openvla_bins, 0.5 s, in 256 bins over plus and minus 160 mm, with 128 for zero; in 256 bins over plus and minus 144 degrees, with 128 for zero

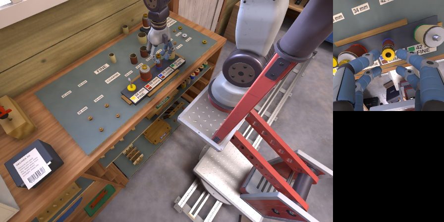R -29 -253 726, 0 50 87, 84 -47 27, 28, tips 18 -22 146, 18 22 147, -18 22 146, -18 -22 146. Base. Camera 1444, 1 -49 -87

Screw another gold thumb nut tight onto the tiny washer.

134 116 134 128 101 81 56 128 128 128 128 128 128 128 128 128 128 128 128 128 128 128
